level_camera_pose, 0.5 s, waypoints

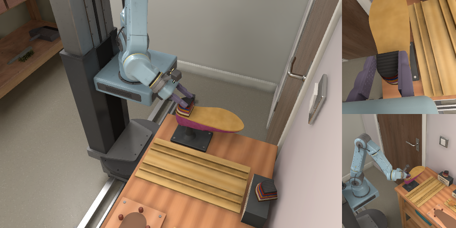R 46 635 677, 77 55 -31, -38 1 -92, 35. Base. Camera 1635, 0 71 70, 100 -1 0
R511659419577555469462501408035 B500500500

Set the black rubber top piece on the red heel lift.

R512661419576556469462500407025
